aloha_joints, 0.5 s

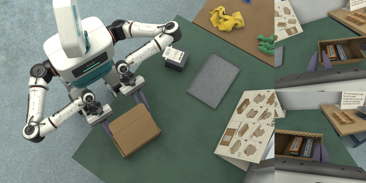R joints 96 34 -83 128 50 -96 91, 507 -94 929, 76 2 -65, 0 -100 -3, 2. L joints 121 37 -101 134 65 -86 102, 473 123 950, 75 3 -66, 5 -100 2, 20. Torso joints 215. Base. Camera 793 -111 2346, -28 17 -94, 54 84 -1
[2.103, 0.651, -1.760, 2.343, 1.128, -1.507, 1.786, 0.16, 1.670, 0.594, -1.454, 2.236, 0.875, -1.670, 1.580, 0.02, 0.215, 0.000, 0.000, 0.000]

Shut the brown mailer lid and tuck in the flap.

[2.222, 0.860, -1.603, 2.130, 1.615, -1.510, 1.383, 0.16, 1.665, 0.595, -1.452, 2.222, 0.892, -1.661, 1.571, 0.03, 0.216, 0.000, 0.000, 0.000]
